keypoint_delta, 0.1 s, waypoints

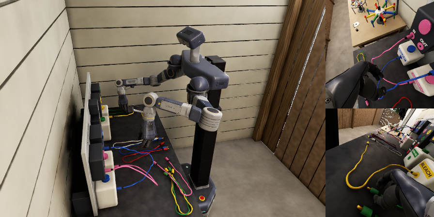R -272 993 1642, 19 98 -1, 17 -5 -98, 22, tips 15 28 124, 23 65 126, 6 65 126, -10 40 66, -21 39 60. L -99 757 942, -37 89 28, -34 -41 85, 24, tips 15 -27 124, 24 -66 125, 6 -66 125, -10 -40 66, -21 -39 59. Base. Camera 1014, 1 51 86, 100 -2 0

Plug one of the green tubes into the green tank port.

R500503501500501494499501503t500499500i500501500m500500500r500501500l500500499 L498500500504503497502499505t500498500i500502500m500500500r500500500l501500498 B499500500
